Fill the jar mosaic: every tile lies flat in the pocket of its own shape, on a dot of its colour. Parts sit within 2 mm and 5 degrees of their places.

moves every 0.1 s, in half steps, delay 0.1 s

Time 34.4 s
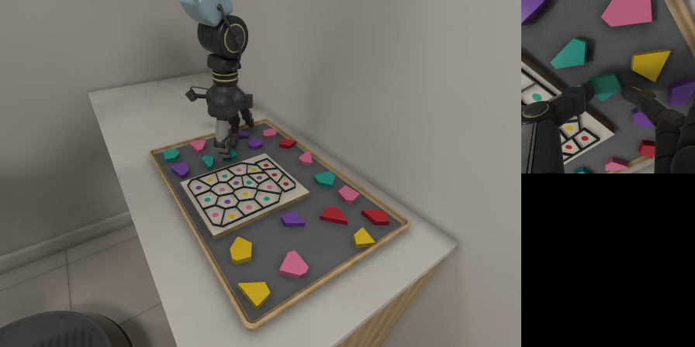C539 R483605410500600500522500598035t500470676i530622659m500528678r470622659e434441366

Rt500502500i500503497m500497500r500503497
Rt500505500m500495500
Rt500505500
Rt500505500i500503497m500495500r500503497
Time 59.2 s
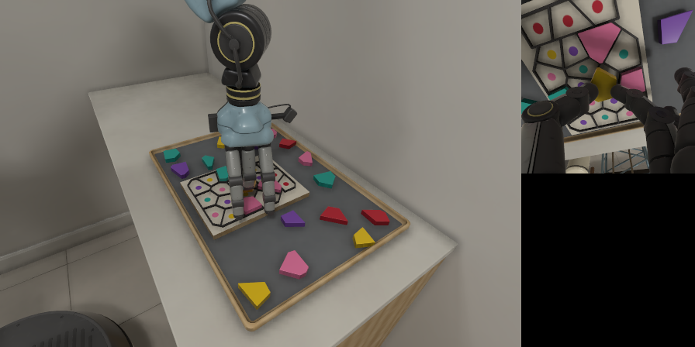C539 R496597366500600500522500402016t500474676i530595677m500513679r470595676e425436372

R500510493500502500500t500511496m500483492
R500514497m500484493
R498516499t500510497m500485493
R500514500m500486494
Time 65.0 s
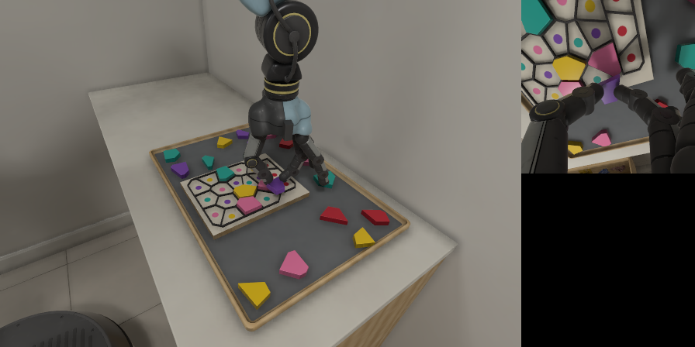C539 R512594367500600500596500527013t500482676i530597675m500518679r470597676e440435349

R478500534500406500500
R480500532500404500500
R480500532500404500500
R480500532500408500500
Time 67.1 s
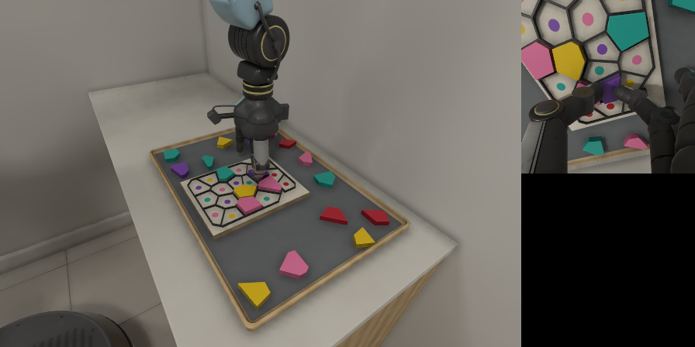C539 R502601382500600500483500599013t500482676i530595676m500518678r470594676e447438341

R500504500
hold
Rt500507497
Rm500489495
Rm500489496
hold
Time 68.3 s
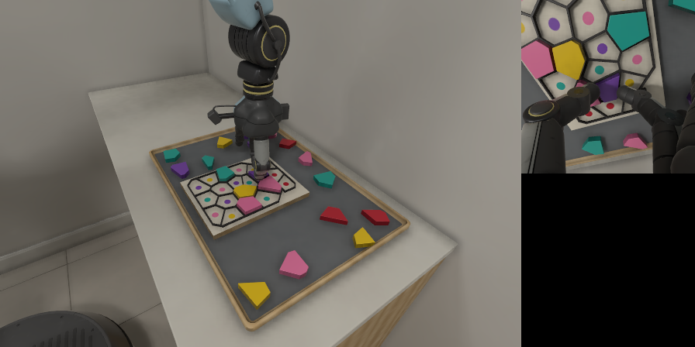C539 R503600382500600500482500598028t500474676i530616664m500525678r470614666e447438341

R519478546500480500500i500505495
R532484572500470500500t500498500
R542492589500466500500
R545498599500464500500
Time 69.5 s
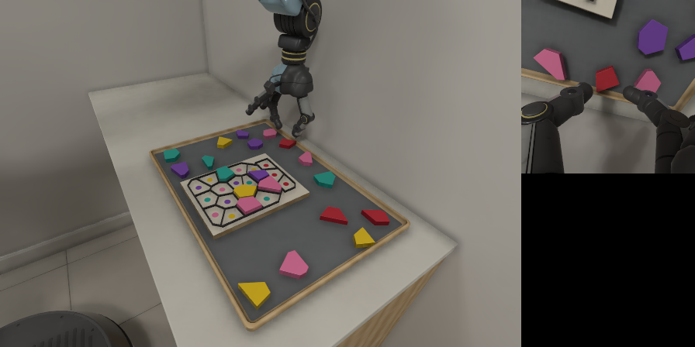C539 R524598427500600500427500569040t500467676i530624657m500531678r470624657e456466356

R502508504
hold
hold
hold
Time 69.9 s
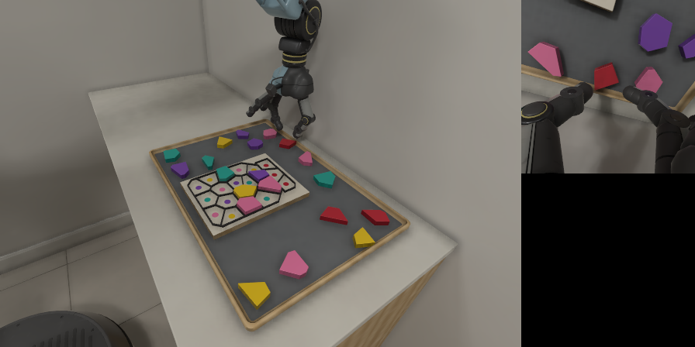C539 R524599428500600500426500568040t500467676i530624657m500531678r470624657e456468357

R499512502500498500500t500502500m500498500
R499524504t500506500m500495500
R499530504500498500500m500495500
R500524500t500506500m500495500
R498518499t500506500m500495500
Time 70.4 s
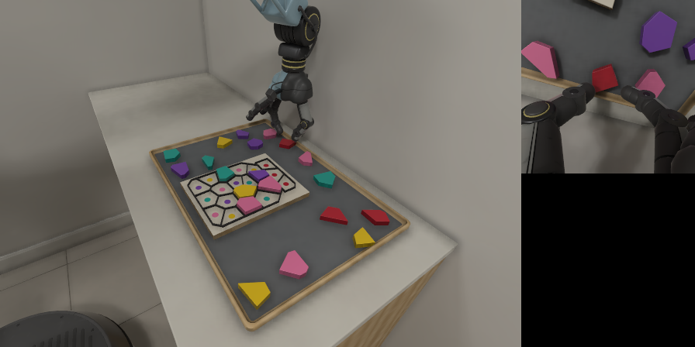C539 R524603428500600500426500567033t500471676i530624657m500527678r470624657e457471358

R500510500t500506500m500495500
R500504500t500506500m500495500
Rt500505500m500495500
Rt500506500m500495500
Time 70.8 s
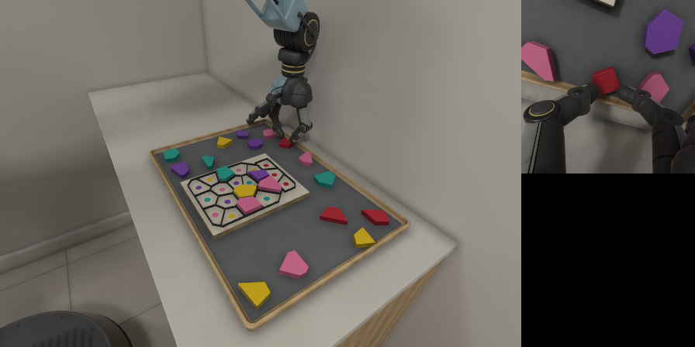C539 R524605428500600500426500567022t500477676i530624657m500522678r470624657e457473359

Rt500506500m500494500
Rt500501499m500498499
Rt500506497i500498502m500491496r500498502
Rt500511495i500496504m500483493r500494505
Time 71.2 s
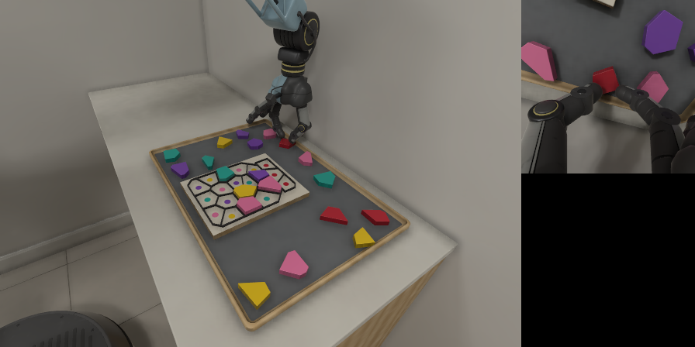C539 R524605428500600500425500567017t500480676i530624657m500520679r470624657e457472359

Rt500514494i500493506m500478491r500493506
Ri500492506r500492506
R500500500i500492506r500492506
R498494499i500492506r500492506
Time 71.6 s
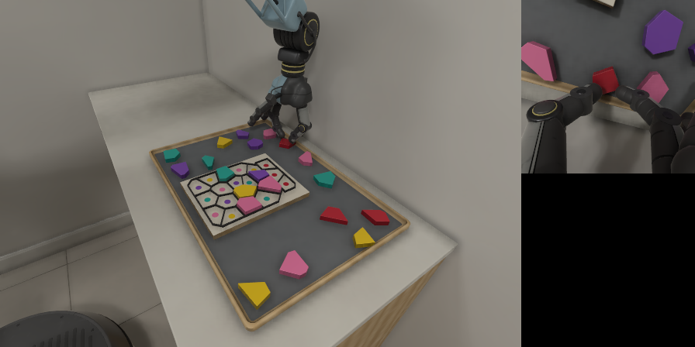C539 R524605428500600500425500567017t500480676i530617663m500520678r470616664e457472359

R498482496500502500500i500492505r500492505
R496470492500504500500i500492505r500492505
R493462483500512500500i500492505r500492505
R488462472500520500500i500492505r500492505
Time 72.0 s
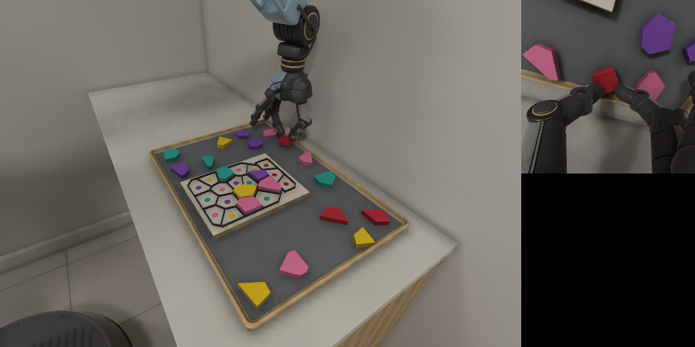C539 R523600426500600500428500570017t500480676i530606670m500520678r470605671e456467357

R479466453500532500500i500492504
R470476435499542502500i500492504
R463484414499550502500
R459488407502554501500e472426470
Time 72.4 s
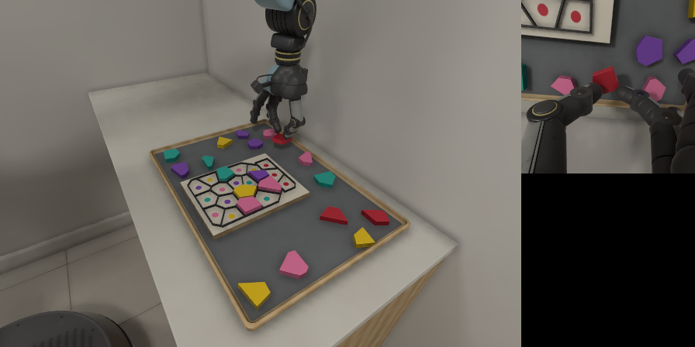C539 R519595416500600500447500585017t500480676i530597675m500520678r470600675e453457353

R462496412502550501500
R468504428499542502500
R478512452498528503500
R487512474499516502500
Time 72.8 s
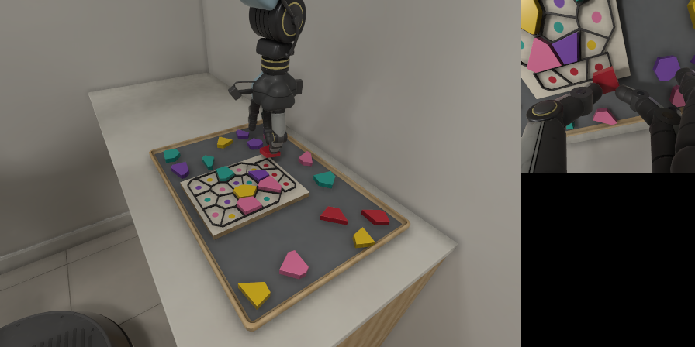C539 R511595399501600501479500598017t500480676i530596676m500520678r470599675e448444348

R495510487
R498506496499502502500
R500504500
hold
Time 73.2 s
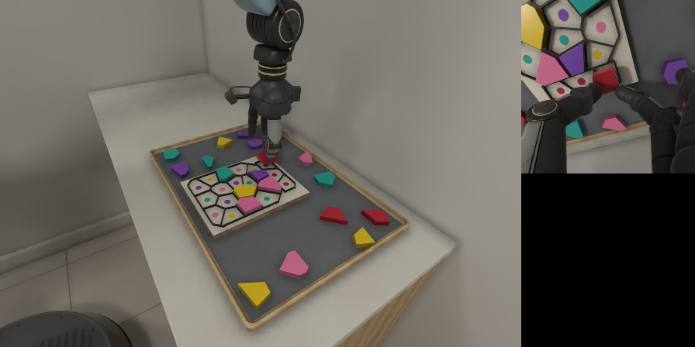C539 R510597396500600500484500599017t500480676i530596676m500520678r470599675e448443347

R500500500
hold
Rt500513495i500499500m500480492
R499508502t500511496m500482493
R498518503t500510496m500484494
R498520503m500485495
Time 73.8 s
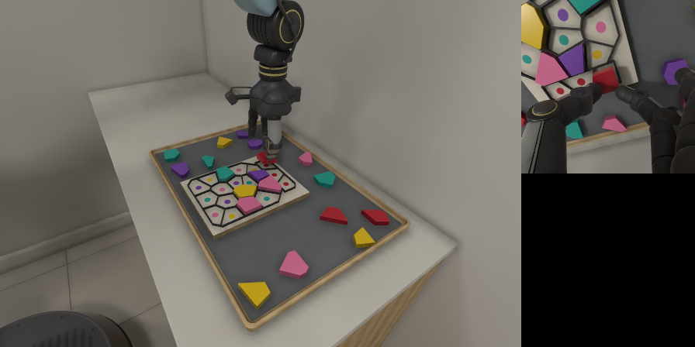C539 R510597397500600500484500599017t500480676i530595676m500520678r470599675e448444347

R500516503500498497500t500509497m500486495
R500510500
R500508500500500500500t500508497m500487495
R500506500
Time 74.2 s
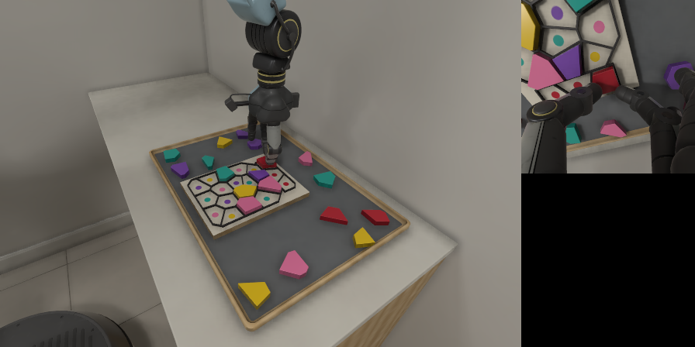C539 R510601397501600500483500599017t500479676i530594676m500520678r470599675e448446349

Rm500488496
Rt500508497
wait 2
Rt500506498i500503499m500490497r500503498
R500498500t500498499i500513494m500499498r500512493
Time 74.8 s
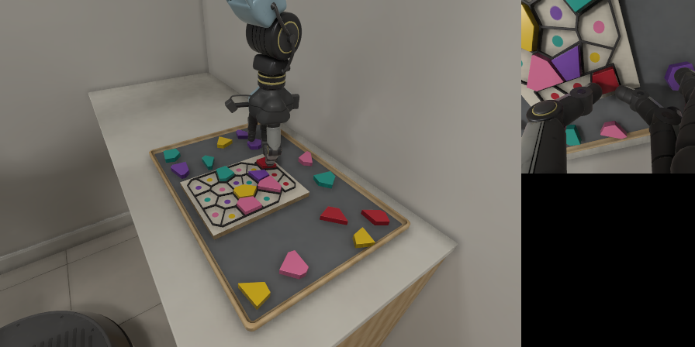C539 R510602397500600500483500599017t500479676i530594676m500520678r470599675e449446349

R499490502t500490500i500522488m500508500r500519487
R494482505500504500500t500487500i500517489m500512500r500516489
R476476520500512500500i500514490r500511491
R456478535500522500500t500494500i500511491r500509493
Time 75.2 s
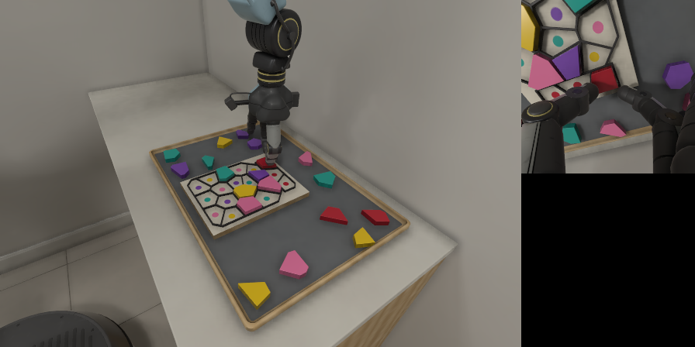C539 R509600398500600500484500599030t500472676i530614666m500526678r470616664e448445349

R431484556500534500500m500502500
R414490572500540500500
R406496580500542500500
R407500579500542500500
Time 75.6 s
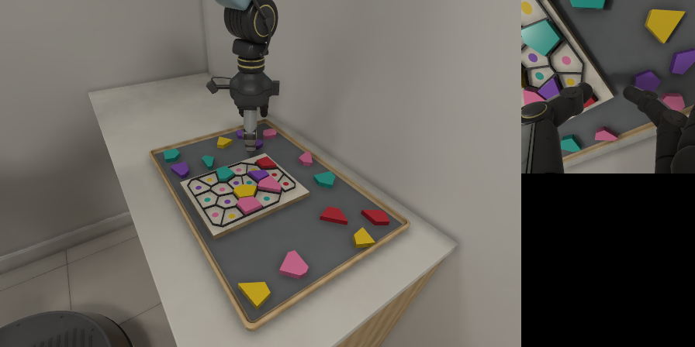C539 R496596409500600500507500600041t500467676i530623658m500531678r470624657e439440358

R420504568500538500500
R434506554499532502500
R456510535499522502500
R475512521500514500500
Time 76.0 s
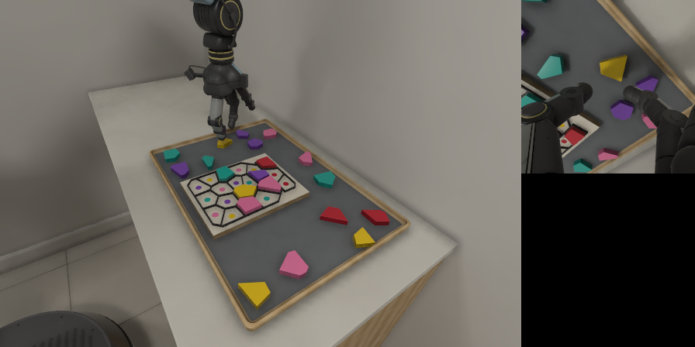C539 R479597423500600500535500594041t500466676i530623658m500531678r470624657e427438371

R489510509
R495506504
hold
R500502500
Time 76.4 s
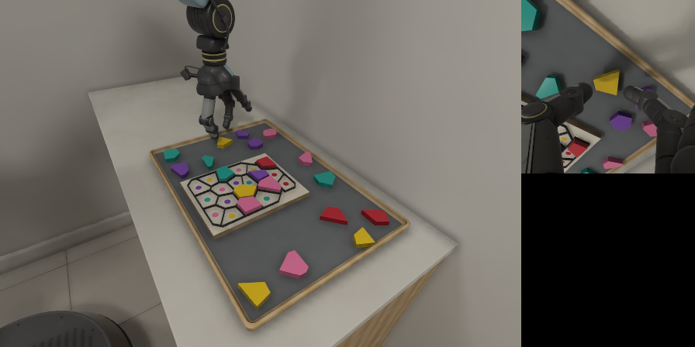C539 R476599426500600500541500591041t500466676i530623658m500531678r470624657e425439375

hold
hold
R502510501t500502500m500498500
R503522500500502500500t500505500m500495500
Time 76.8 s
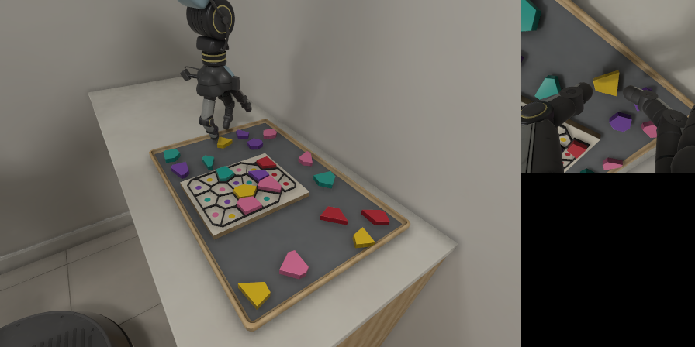C539 R475599426500600500540500591041t500466676i530623658m500531678r470624657e425439375

R501528498t500505500m500495500
R500526500t500505500m500495500
R500516500t500505500m500495500
R500510500t500505500m500495500
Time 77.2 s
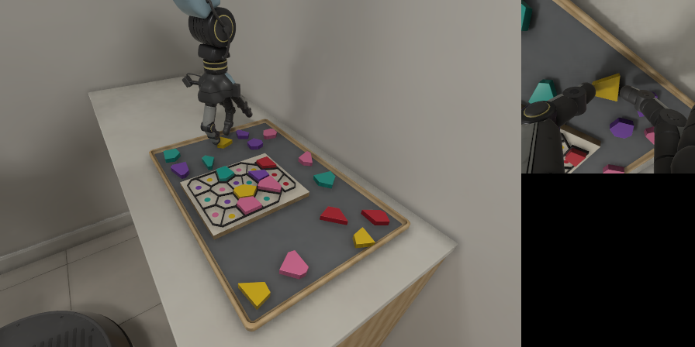C539 R476604426500600500541500591032t500471676i530623658m500526678r470624657e426443376

Rt500505500m500495500
Rt500505500m500495500
Rt500505500m500495500
Rt500505500m500494500
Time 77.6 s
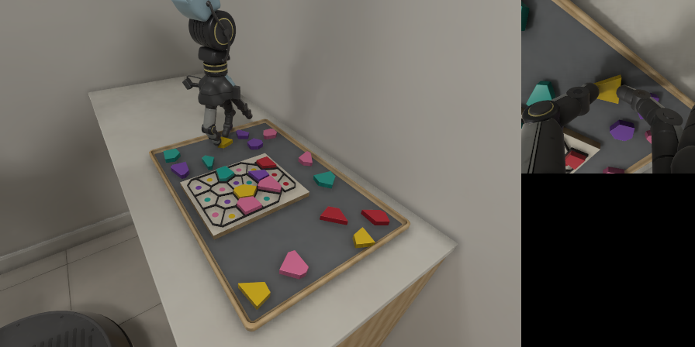C539 R476605426500600500541500591022t500476676i530623658m500521678r470624657e427444377

Rt500505500m500494500
Rt500501499m500498499
Rt500506497i500500499m500491496r500498502
Rt500511496i500496503m500483493r500493506
Rt500515495i500493506m500478491
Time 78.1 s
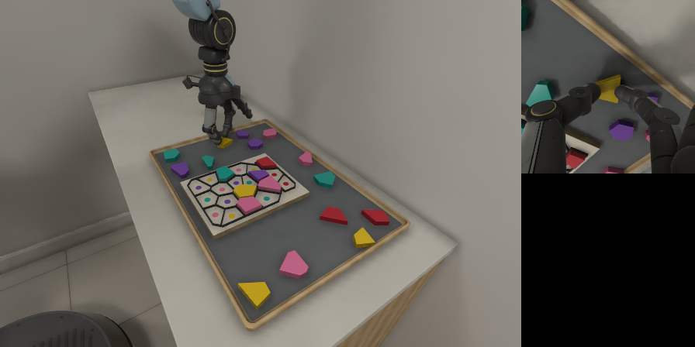C539 R476605427501600500541500591018t500478676i530623659m500519678r470624657e427443377

R498500499i500493505r500492506
R498494499i500494504r500492506
R500482497i500495503r500492506
R500470490500496500500i500492505r500492505
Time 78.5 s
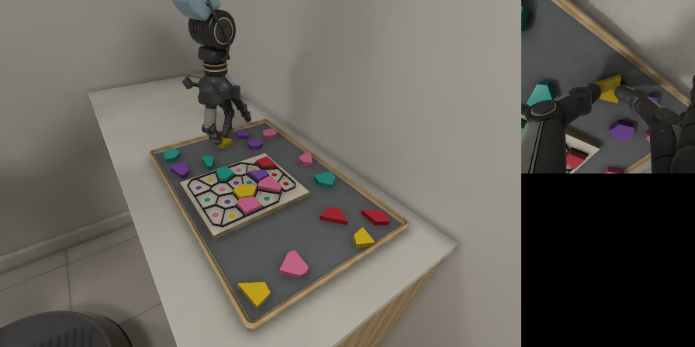C539 R476605426500600500541500591018t500478676i530612667m500519679r470615665e427443377

R500462480500486500500i500492505r500492505
R498460469500476500500i500492505r500493504
R498468447500464500500r500492504
R497478424499454502500
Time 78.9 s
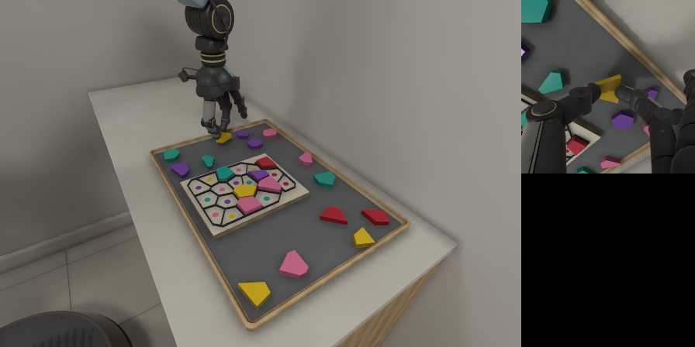C539 R475598423501600500532500595018t500478676i530603673m500519679r470605671e426437371

R495486403499444502500i500498501r500494503
R495490390500440500500r500494503
R494494385500438500500
R495498386499440502500
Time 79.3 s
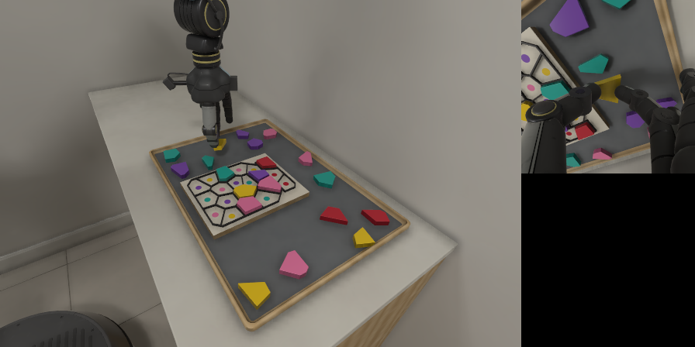C539 R474594404501600500493500600018t500478676i530600674m500519679r470597675e430429356

R495504400499446502500
R495508420500454500500
R497510446499466502500
R499512467499480502500
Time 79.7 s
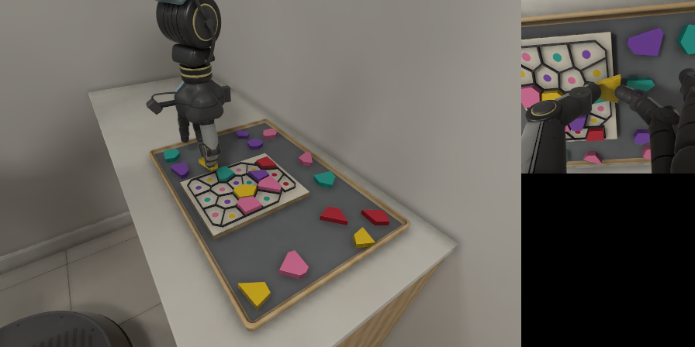C539 R473595383501600501454500589018t500478676i530600675m500519679r470595676e435424340

R500510486
R498508496
R500504500498500499500
R500502500
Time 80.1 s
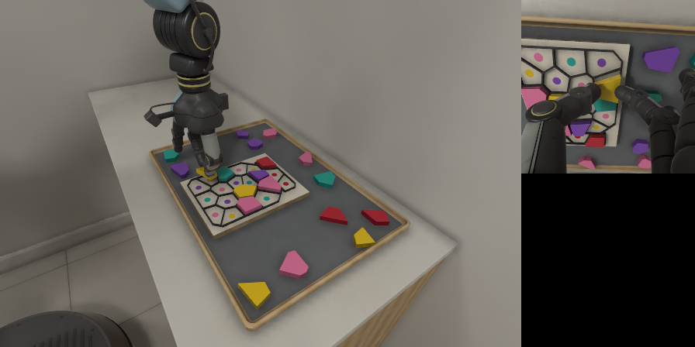C539 R473597378500600500447500585018t500478676i530600675m500519679r470595677e437425337

hold
hold
R499508502t500513495i500499500m500479492
R500518503t500512496m500482493
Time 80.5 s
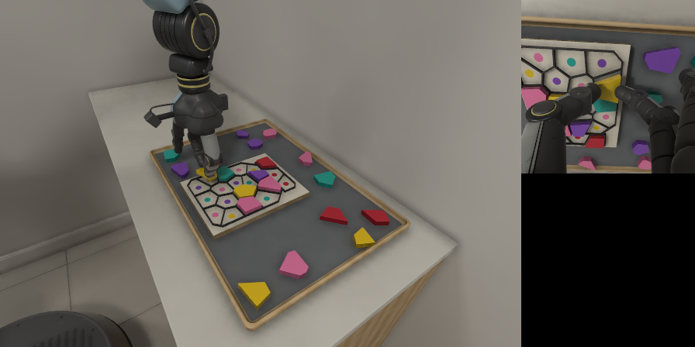C539 R473597378500600500446500584018t500478676i530600675m500519679r470595677e436425338

R500520503t500510496i500498500m500483493
R502516501i500497501m500485494
R500512500t500509496i500496501m500486494
R500510500t500508497m500486495
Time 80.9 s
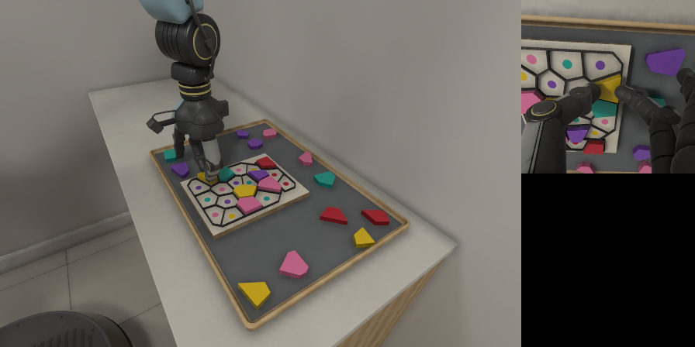C539 R473601379500600500446500584018t500478676i530597675m500519679r470595677e438428340

Rm500487495
hold
hold
Rt500506498i500503499m500490496r500503498
R500498500t500497499i500512494m500501498r500514492
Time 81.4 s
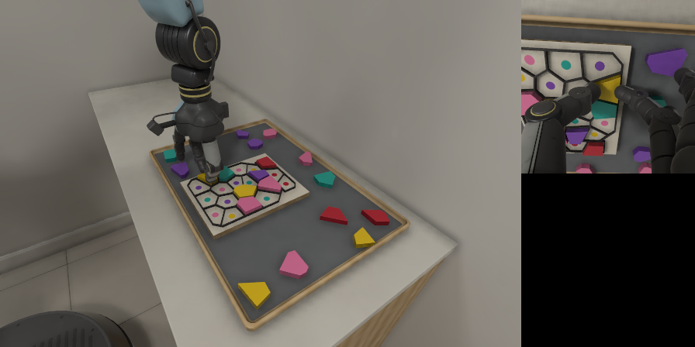C539 R473602379500600500446500584018t500478676i530594676m500519678r470595676e439428341

R498492499t500487500i500522488m500514500r500524485
R494484501t500484500i500521487m500518500r500521487
R482478512502504501500t500486500i500516489m500516501r500514490
R467478523502506501500i500511491m500508500r500509493
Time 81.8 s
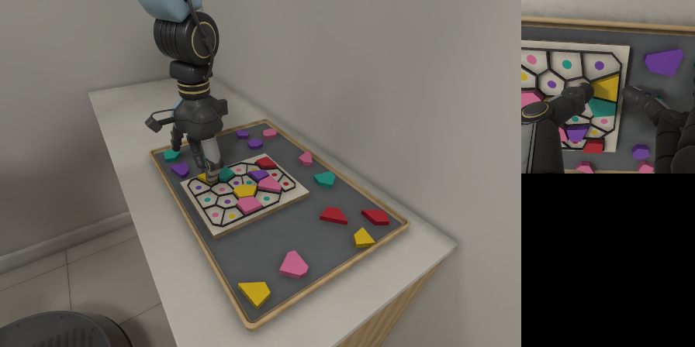C539 R472599379500600500447500585043t500466676i530616664m500532678r470618663e438427340

R446482535500508500500
R431490544500510500500t500499500
R435498542500510500500
R448506534500508500500
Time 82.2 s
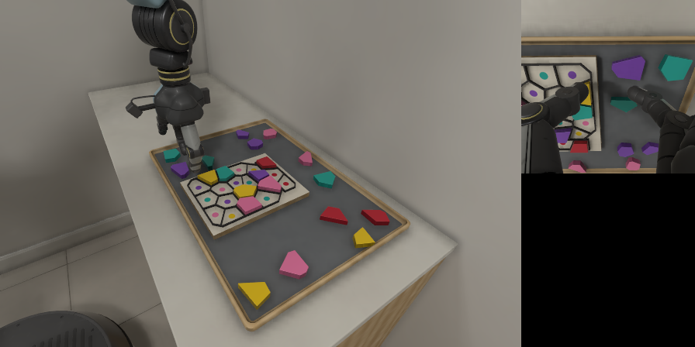C539 R460596387500600501452500588053t500461676i530624657m500537678r470625657e431423345

R464510523499506502500
R476512513499504502500
R491510506
R497506500
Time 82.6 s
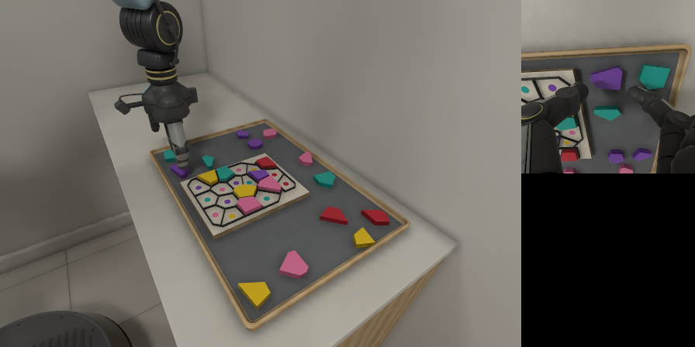C539 R453598391500600500456500590053t500461676i530625657m500537678r470625657e427423352

R500504500
hold
hold
hold
R501510498500502500500t500503500m500497500
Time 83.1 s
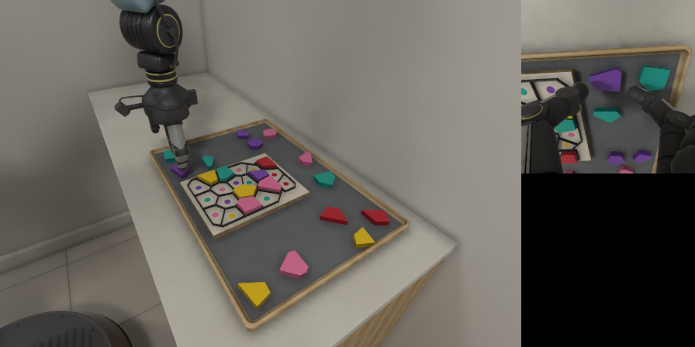C539 R453599392500600500456500590053t500461676i530625657m500537678r470625657e427424353

R501522498t500505500m500495500
R500528500t500505500m500495500
R500526500t500505500m500495500
R500516500t500505500m500495500
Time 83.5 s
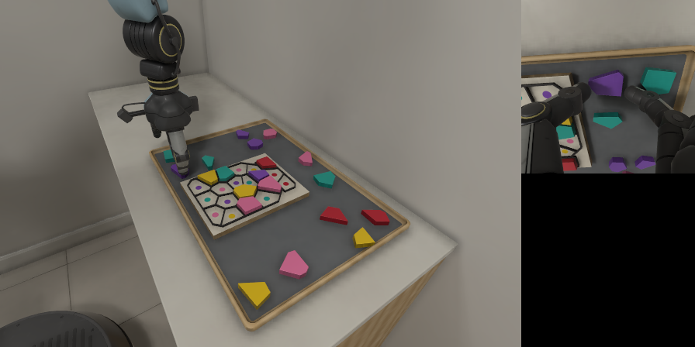C539 R453604391500600500457500590044t500465676i530625657m500533678r470625657e429427355

R500510500t500505500m500495500
Rt500505500m500495500
Rt500505500m500495500
R500502500t500505500m500495500
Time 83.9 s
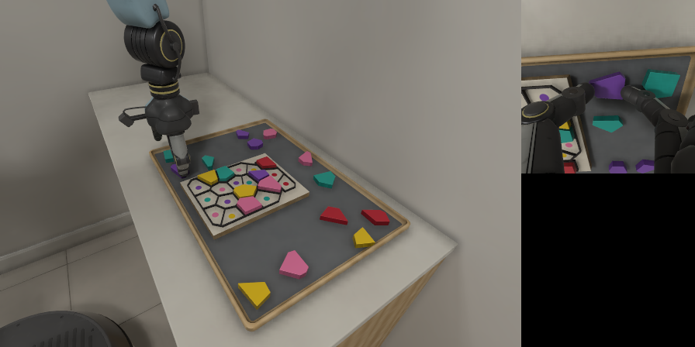C539 R453605391500600500457500590033t500470676i530625657m500527678r470625657e429428357

Rt500505500m500495500
Rt500499500m500495500
Rt500499500m500494500
Rm500494500
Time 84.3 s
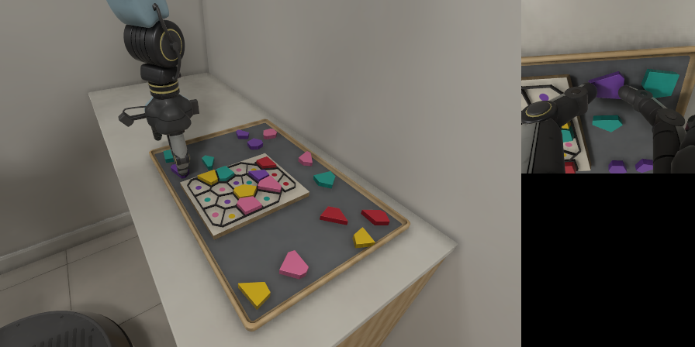C539 R453605392500600500457500590028t500472676i530625657m500524678r470625657e429428356

Rt500506499i500498502m500493498r500499501
Rt500512497i500493506m500486495r500495504
R501500498t500516495i500493506m500480492r500492507
R501492498500502500500i500492506r500493506
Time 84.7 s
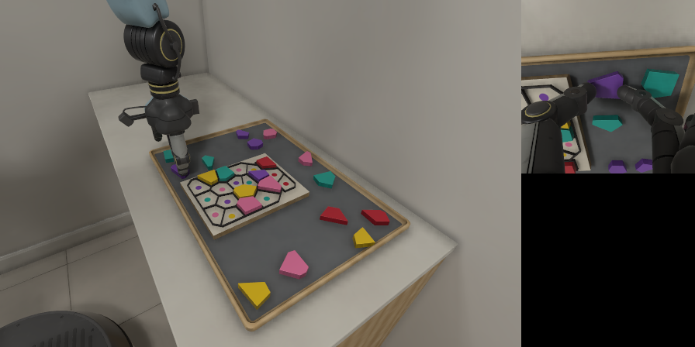C539 R453605392500600500457500590028t500472676i530621660m500523679r470621660e429428356

R501482498500504500500i500492506r500492506
R500470497500508500500i500492506r500491506
R502464497500520500500i500492505r500493505
R505462493500536500500i500492505r500492505e469470495
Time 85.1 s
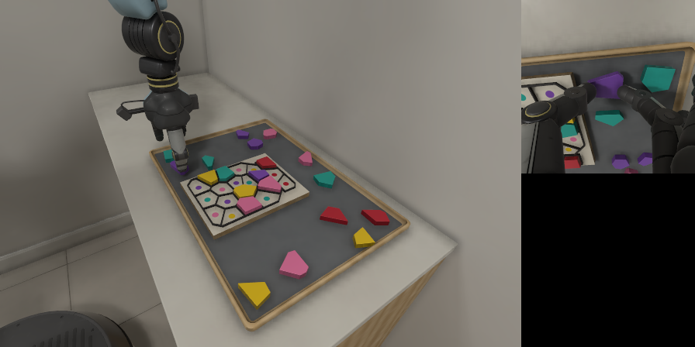C539 R454601391500600500461500592028t500472676i530611667m500523679r470611668e428426354

R508468489500556500500i500492505r500492505e469474502
R510476485500572500500i500492505
R516486482499586502500i500492504r500495503
R518490478499594502500
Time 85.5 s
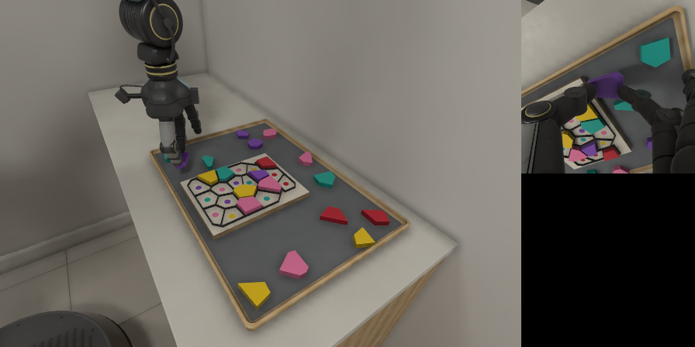C539 R455595389500600500505500600028t500472676i530601673m500523679r470603673e422420354

R518494478500596500500
R516498477500596500500i500497501
R517502476500596500500
R519502477500596500500
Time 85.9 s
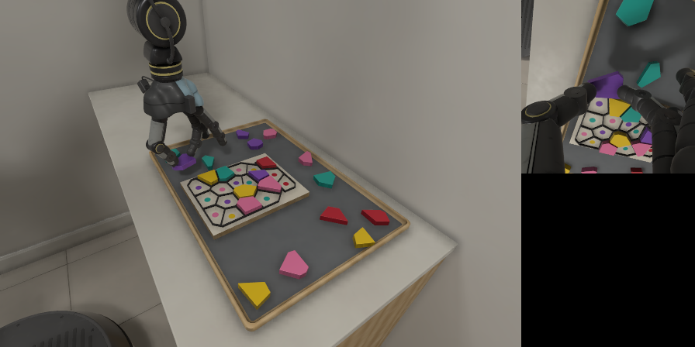C539 R459594384500600500570500572028t500472676i530596676m500523679r470601674e418419357

R518500478500596500500
R516498477499596502500
R516500477499596502500
R519500477498596499500
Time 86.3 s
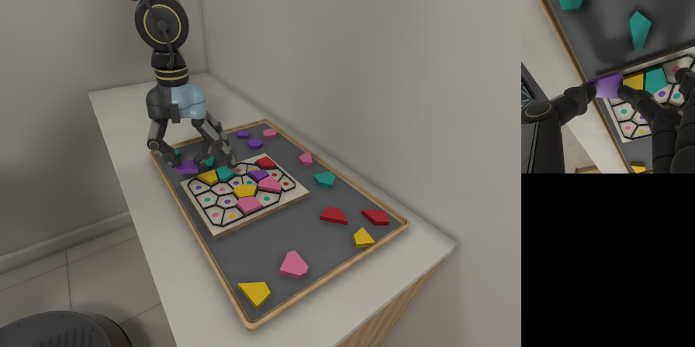C539 R463594379499600500600501508028t500472676i530595676m500523679r470601674e416420361

R519500477498596499500
R518500478500594500500
R514504480500586500500
R512508484500572500500e489516529
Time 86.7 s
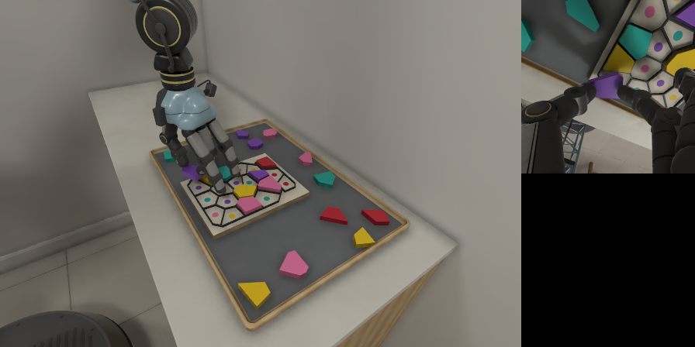C539 R467594374500600500581501441028t500472676i530595676m500523679r470601674e413422367

R507510490498550499500
R505512493498528499500
R502510497500512500500
R502506497
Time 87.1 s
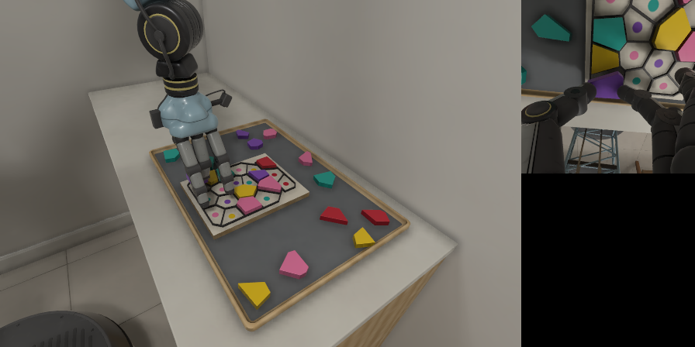C539 R468596372500600500557500418028t500472676i530595676m500523679r470601674e411425372

hold
R497502500
R499500502500500500500
R500500500
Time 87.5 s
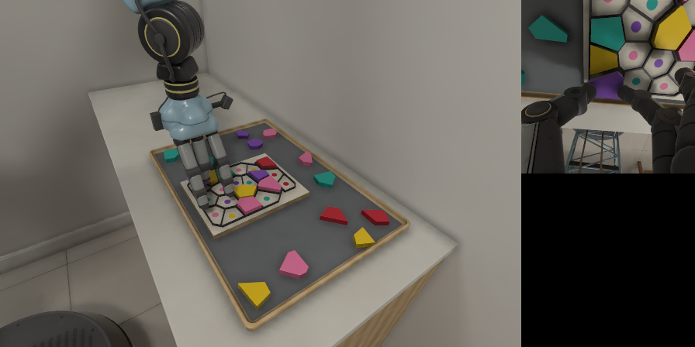C539 R468597372500600500557500418028t500472676i530595676m500523679r470601674e412426372

Rt500514495m500481492r500499500
R500510497500502500500t500513496m500483493
R501518496t500512496m500485494r500499500
R501520498500502500500t500511497m500486495r500497501
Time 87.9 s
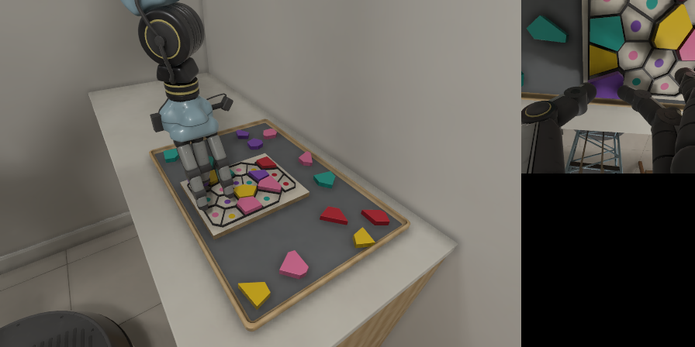C539 R468599372500600500556500417028t500472676i530595676m500523678r470599675e414427372

R501516498t500510497m500487495
R500512500m500488495r500496501
R500508500t500509497
Rm500488496
